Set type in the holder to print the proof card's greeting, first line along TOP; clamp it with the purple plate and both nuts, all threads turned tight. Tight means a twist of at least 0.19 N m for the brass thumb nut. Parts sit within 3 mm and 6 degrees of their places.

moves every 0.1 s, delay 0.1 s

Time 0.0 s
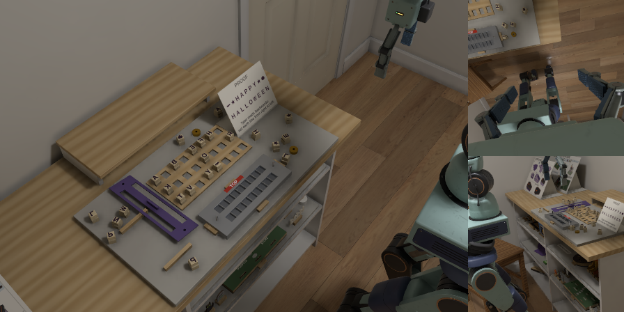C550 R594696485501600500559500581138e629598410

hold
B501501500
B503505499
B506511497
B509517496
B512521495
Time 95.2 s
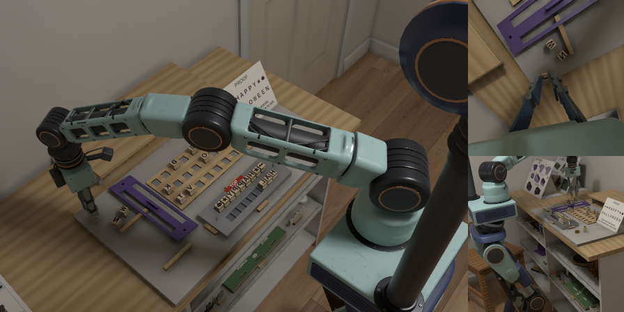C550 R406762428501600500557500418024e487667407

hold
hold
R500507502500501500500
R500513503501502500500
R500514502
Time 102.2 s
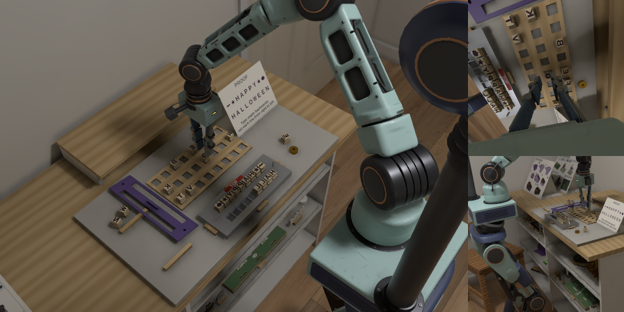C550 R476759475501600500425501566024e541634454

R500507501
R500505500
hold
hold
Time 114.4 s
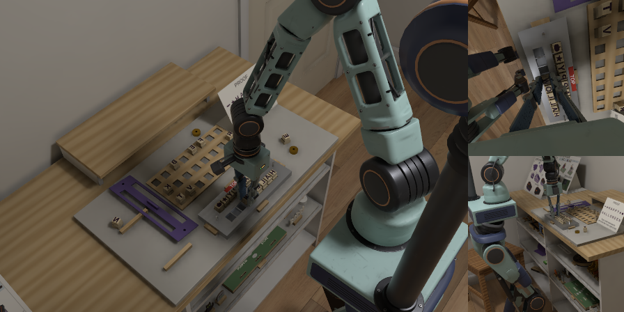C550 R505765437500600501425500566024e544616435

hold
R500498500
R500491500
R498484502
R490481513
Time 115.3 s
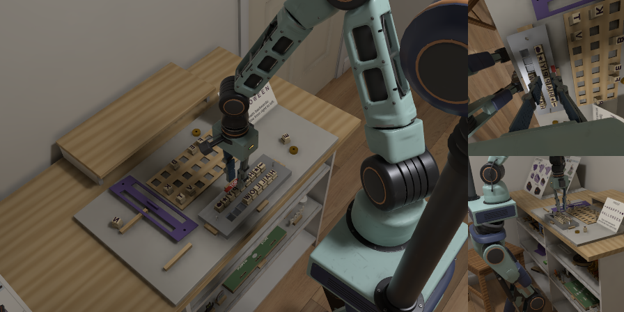C550 R496756447500600501425500566024e548617438

R460500548
R460500547e486531526
R461501546e484532524
R466504541
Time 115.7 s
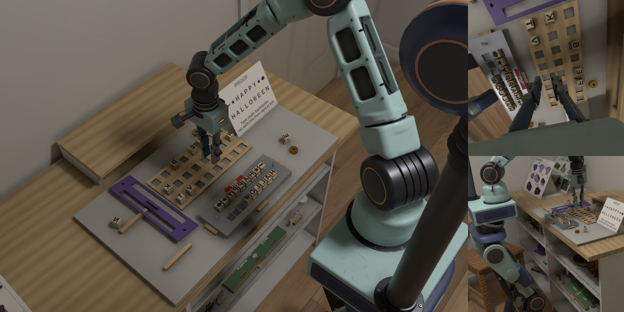C550 R479756468501600500425501566024e543629450

R473507532501500501500
R483509521
R492510511
R496509503
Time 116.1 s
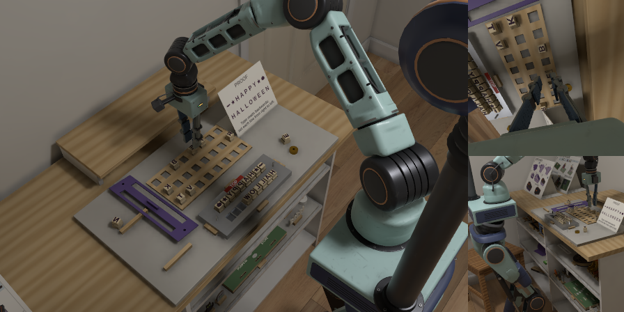C550 R468759483501600500425501566024e536641457

R498507500
hold
R501501500
hold
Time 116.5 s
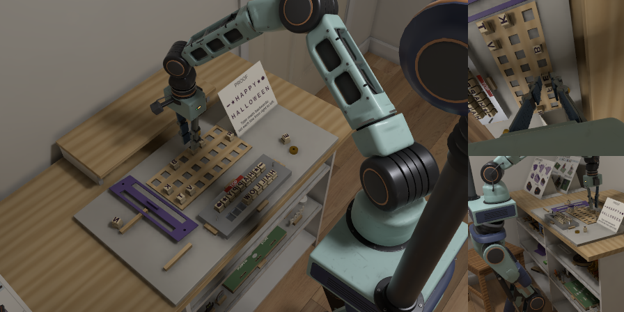C550 R466762484501600500425500566024e534643458

hold
R501507500
R501513500
R500513500
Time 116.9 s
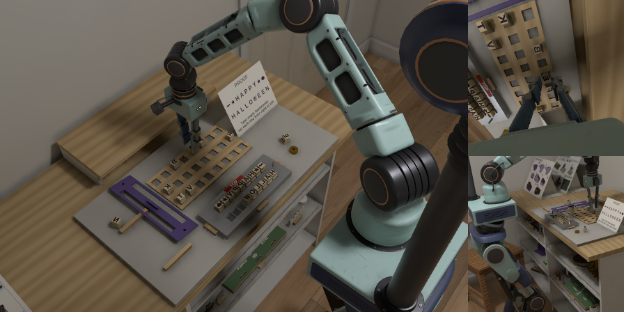C550 R467763484500600501425500566024e534643458

R500509500500500500484
R500505500
hold
hold
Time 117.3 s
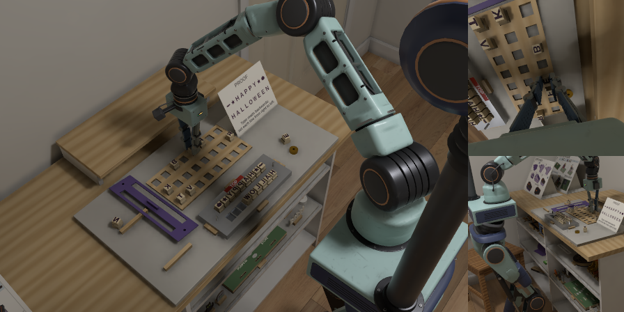C550 R467767484501600500425500566016e533646459

hold
hold
R500498500
R500488500
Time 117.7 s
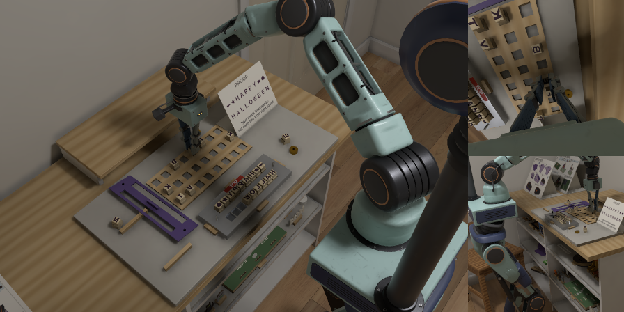C550 R467767484501600501425500566015e533646459

R501477499
R505469493
R510468486
R519478473
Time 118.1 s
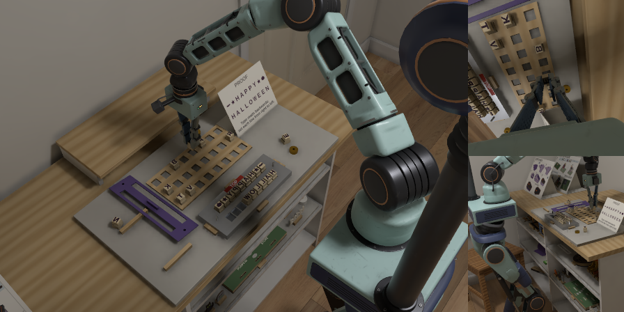C550 R468759482500600501425500566015e536640456

R527489460
R531496454
R532499454
R532501455e514478481
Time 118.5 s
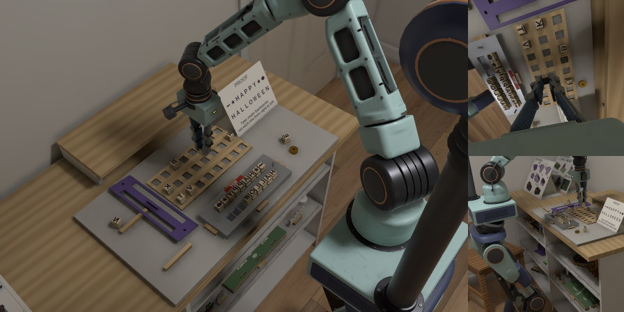C550 R478752467500600501425499566015e543626448

R532500455
R531500455
R529501458
R525503464
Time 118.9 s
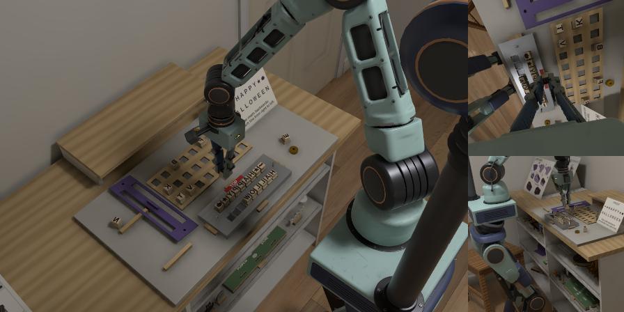C550 R492752447500600501425499566015e549616437

R520504471
R513506481
R506507491
R502507497
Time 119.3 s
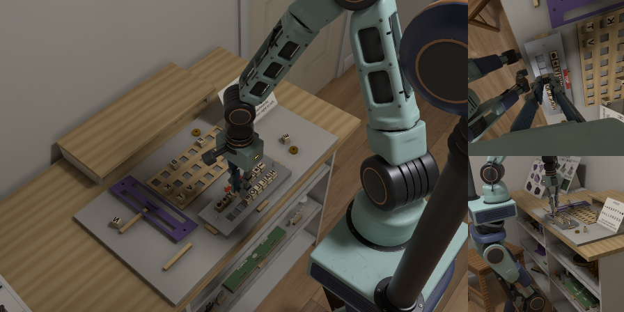C550 R501754434500600501425499566015e550611430

R501506500
R500504500
hold
hold
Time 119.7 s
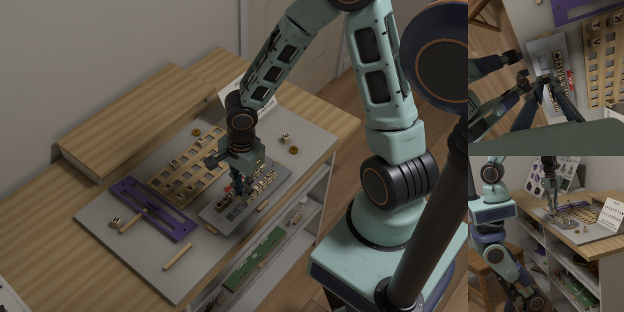C550 R502756433500600500425500566015e548612431

hold
R500509500
R499518500
R499517500
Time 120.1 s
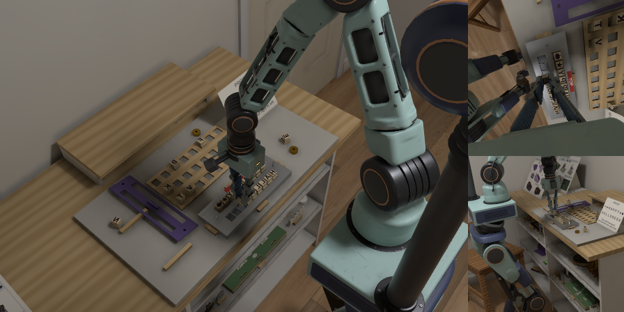C550 R502759433500600500425500566015e547613432

R500512500
R501508500
R500507500
hold
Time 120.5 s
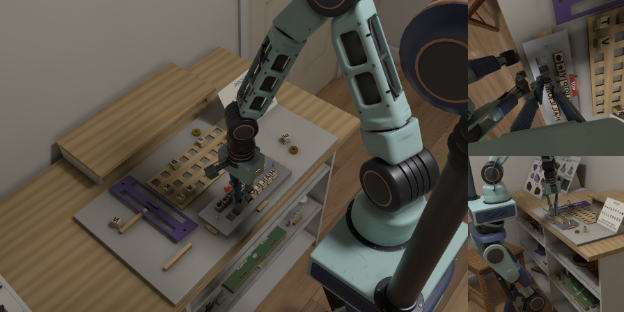C550 R501764433500600500425500566015e542616434

R500501500
hold
hold
R500500500500500500510
R500500500500500500509
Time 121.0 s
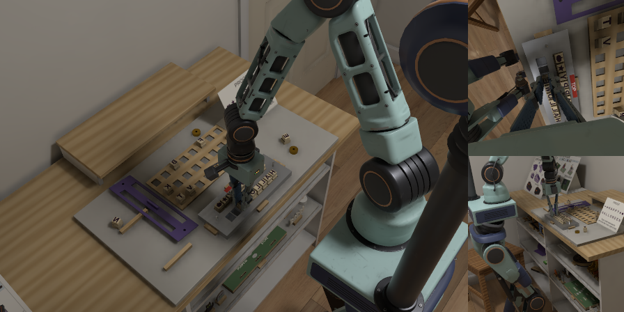C550 R501765433500600500425500566015e541617434

hold
hold
R500495500
R500487500
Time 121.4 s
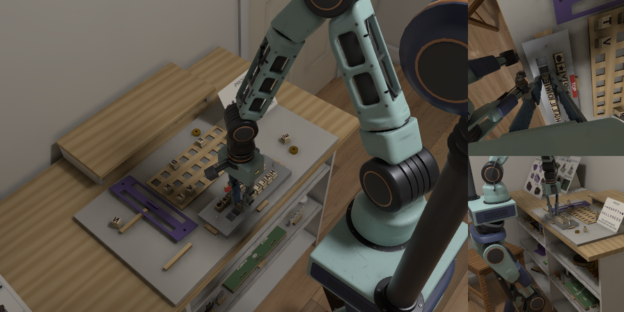C550 R501765433500600500425500566024e541617434

R504482508500506500500
R511481521500519500500
R518485535500531500500
R524493545500541500500
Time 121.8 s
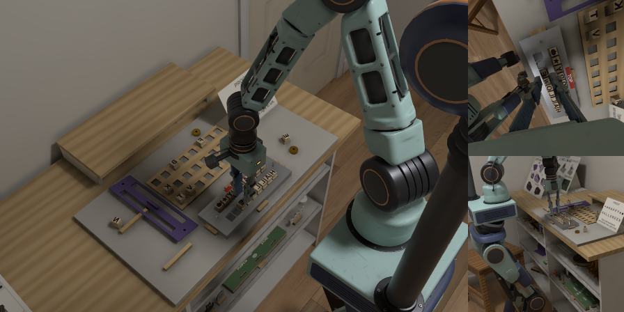C550 R503758437500600501434500575024e548613432

R527499550500545500500
R527500552500547500500
R527500552500547500500
R528500552500547500500e511506513
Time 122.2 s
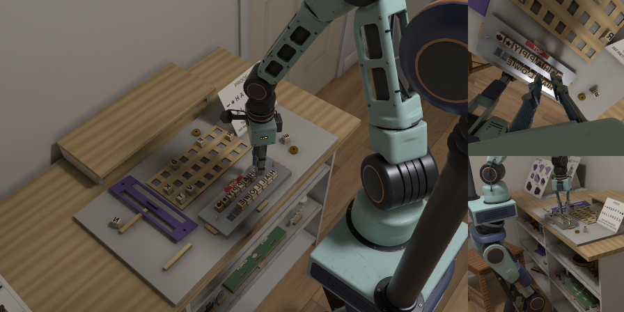C550 R515756458500600500494500600024e555612435

R528500551501547500500e510507514
R528500551501546500500e506508514
R524502546501542500500e502510514
R521505540500536500500
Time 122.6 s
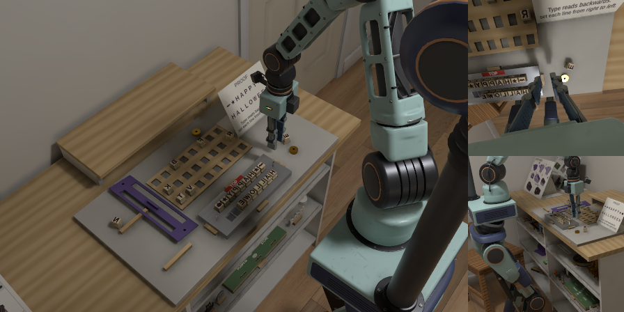C550 R527756481500600500561500579024e560615441

R516508529500526499500
R509510516501514499500
R502509506501506500500
R500508501
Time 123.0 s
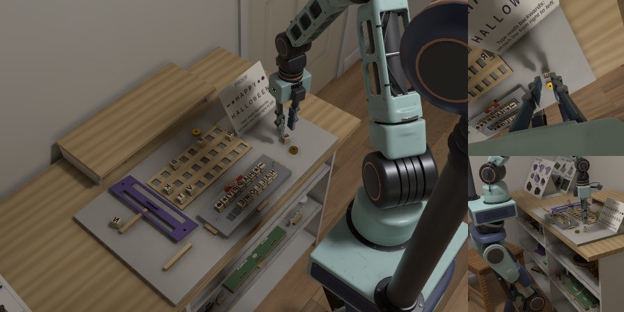C550 R534760494501600500588500548024e560620447

R500505500
hold
hold
R500500500
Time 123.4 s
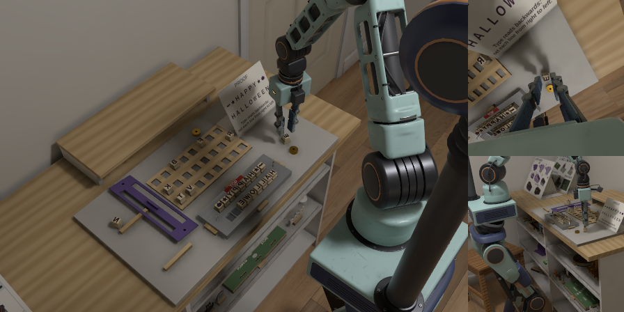C550 R534762494500600500588500547024e559621448

hold
R500504499
R501510498
R501513498
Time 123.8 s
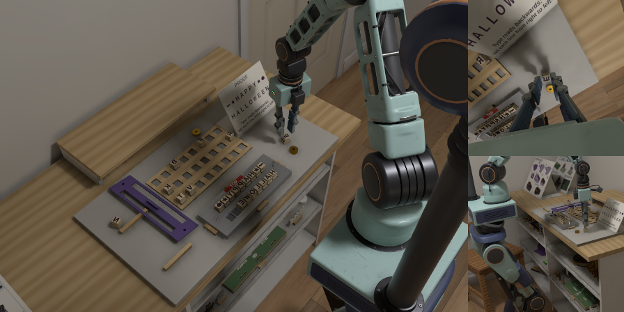C550 R534763494500600500588500547024e559621448

R500511499
R500507500500500500484
hold
hold
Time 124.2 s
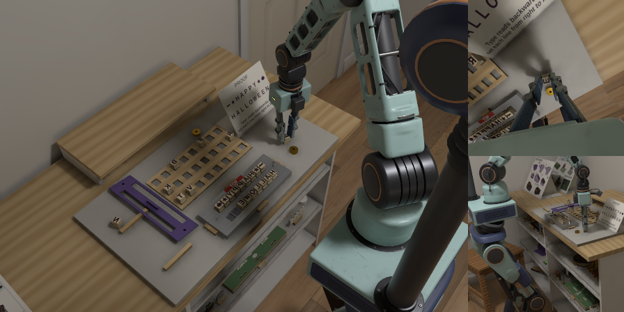C550 R534767493500600500588500547017e558624451

hold
hold
hold
R500494500
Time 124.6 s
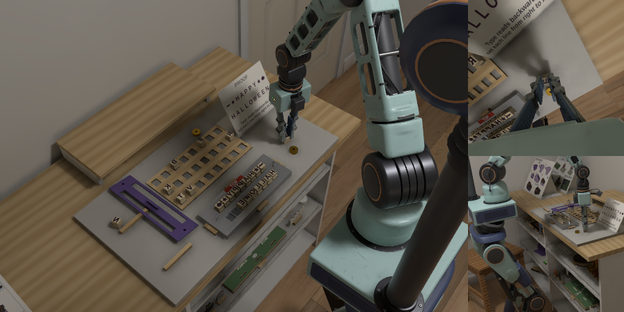C550 R534767493500600500588500547015e558624451

R500483500
R498473496500497500500
R494467490500491500500
R487471478500481499500
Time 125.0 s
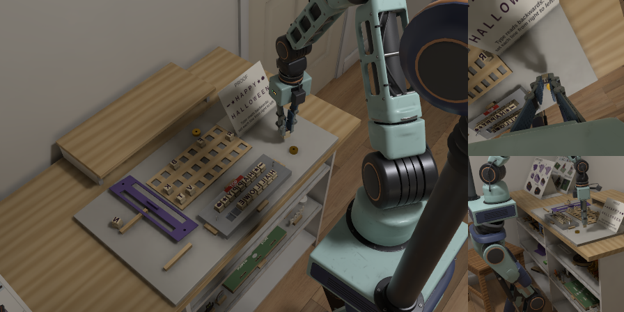C550 R534759492500600500587500550015e559620447

R480484463499469499500
R474494454499461500500
R473499451499458500500
R473500451499458500500
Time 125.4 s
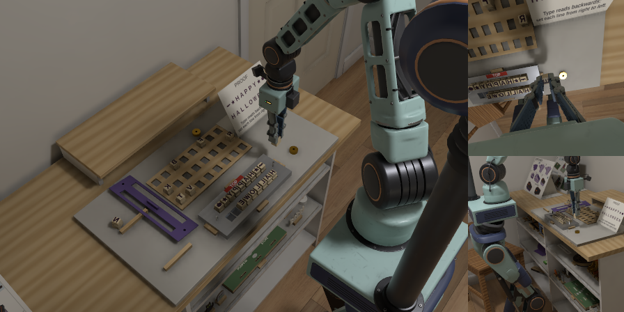C550 R524752476501600500553499585015e560613437

R472500451499458500500
R472500450499458500500
R473501451499458500500
R474501452499459501500
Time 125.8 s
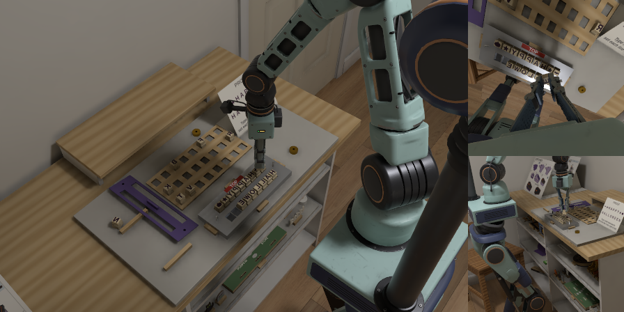C550 R512752454501600500490500600015e556610431

R474500452499460501500
R476501456499463500500e489503499
R480503464499469500500e488505503
R486506474499478501500e489505504
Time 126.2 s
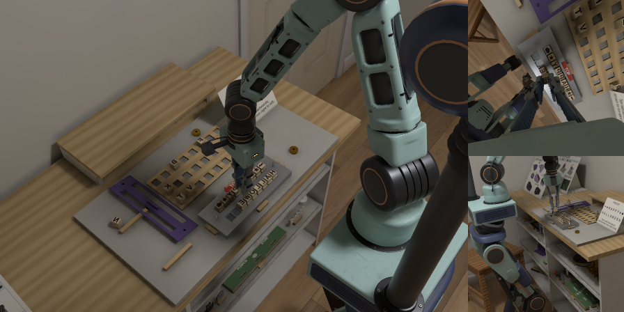C550 R501752435501600501437500578015e551610428

R492507485499488501500
R496507493499495500500
R498507498500498500500
R500506500
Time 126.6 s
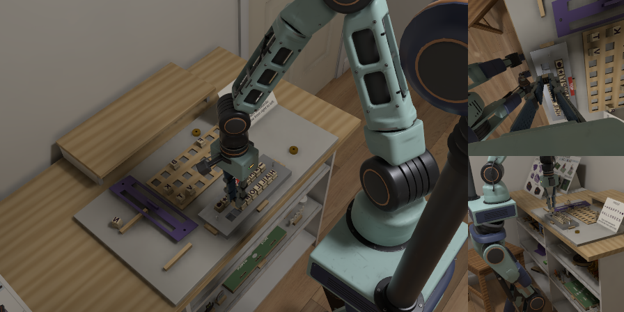C550 R498755429501600500424501565015e546612430

hold
hold
hold
R500509501
R500518502
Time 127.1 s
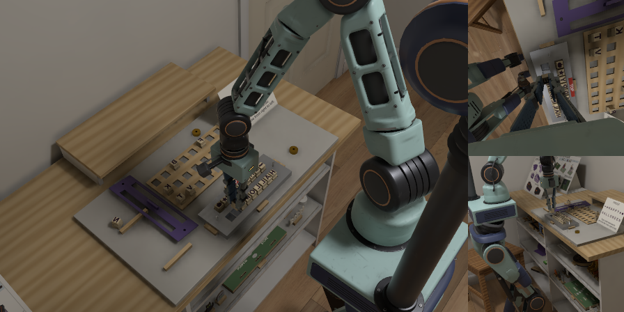C550 R498756429501600500424500565015e545613430

R500518502
R500512501
R500508500
R500507500
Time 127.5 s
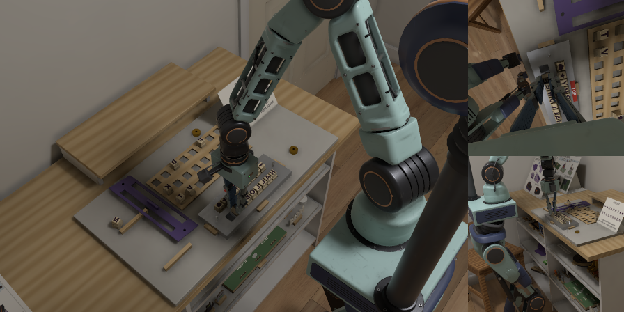C550 R498763429501600500424501565015e540616433

R500505500
hold
hold
R500501500500500500510
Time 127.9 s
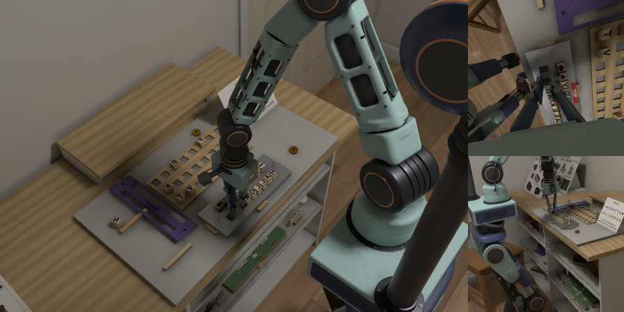C550 R498765429501600500424500565015e538617433

R500501500500500500509
hold
hold
R500495500
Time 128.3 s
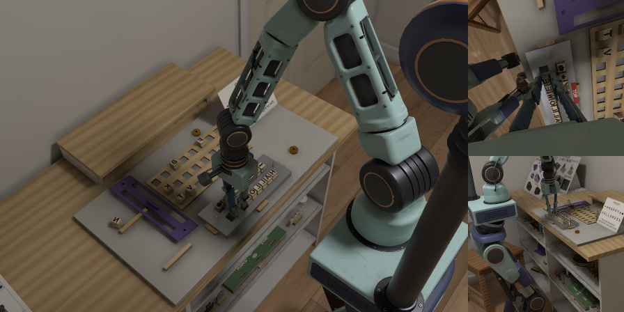C550 R498765429501600500424501565024e538617433

R500486500
R493481499500503500500
R479480498500510500500
R464486497500517500500
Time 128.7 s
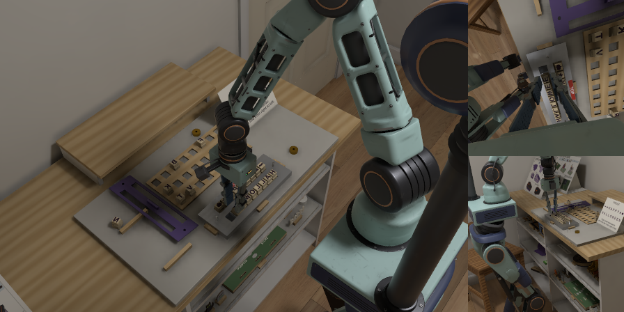C550 R496759429501600500427500568024e541615431

R452493495500522500500
R446499495500525500500
R444501495500526500500
R444500495500526500500
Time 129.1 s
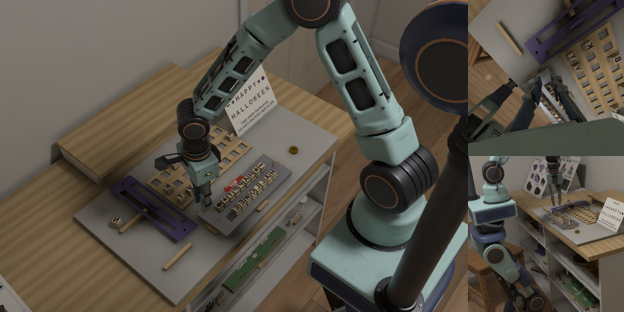C550 R474756427501600500454500589024e532618429

R444500495500525501500
R444500496500525501500
R445500496501526501500
R445500495501526501500
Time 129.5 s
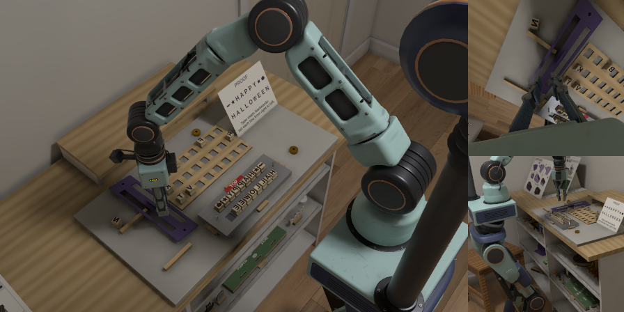C550 R450756426501600500492500600024e517628426

R446501495500525501500
R451503496500522501500e473531491
R460505497501518501500
R472507498500513501500
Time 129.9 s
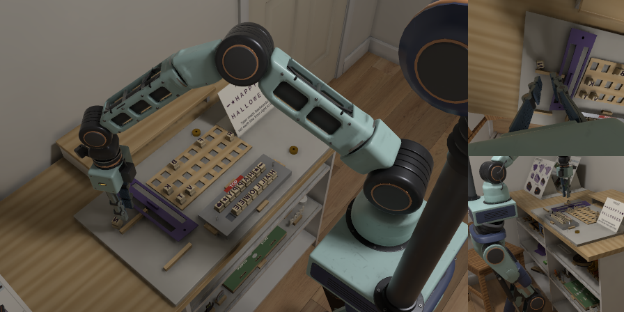C550 R427757424502600500528499596024e503641421

R485508499500507501500
R494509501
R498508501
R500506500500500501500
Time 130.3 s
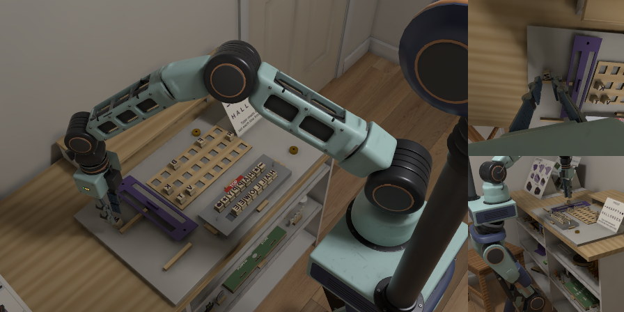C550 R421761423501600500537499593024e498649419

R500502500
hold
hold
hold
R500506501501501500500
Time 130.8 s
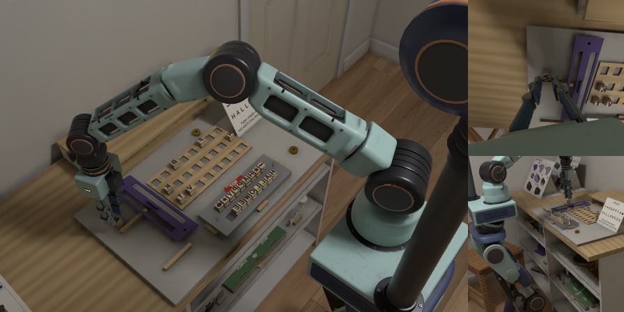C550 R421762423501600500537500593024e498649419

R500513502
R500514501
R500509501500500500484
R500504500
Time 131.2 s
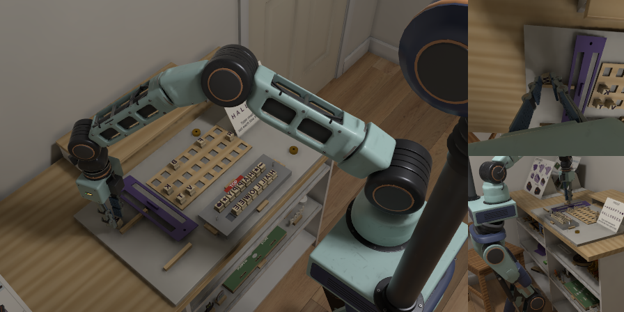C550 R421766424501600501538499593024e496651419

hold
hold
hold
hold
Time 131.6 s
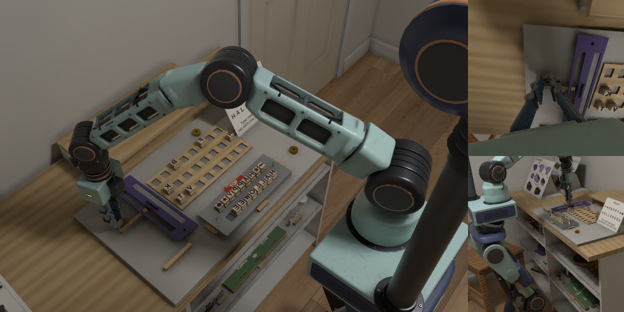C550 R421767424501600501538499593015e496652419

R500498500
R500488500
R502477500
R508470500500497500500
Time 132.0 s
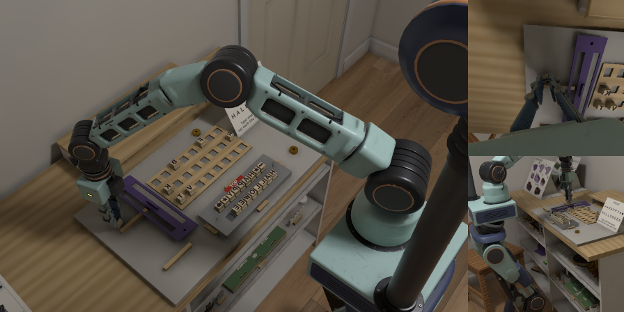C550 R421765424501600501538499593015e497651419

R517468500500492500500
R533477501500483500500
R548489502500476499500
R555496502499474499500
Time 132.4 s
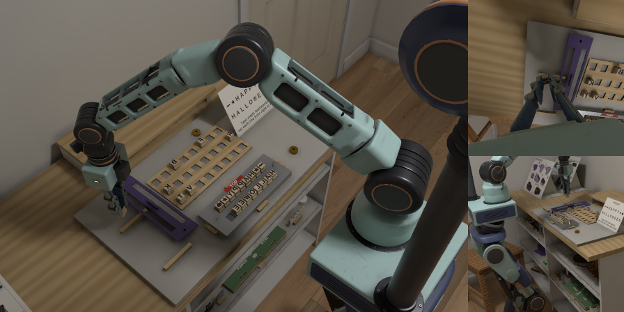C550 R429753424500600502525499597015e505638420

R555499502500473499500
R555500502500473499500
R555500502500473499500e533478511
R555500502500473499500
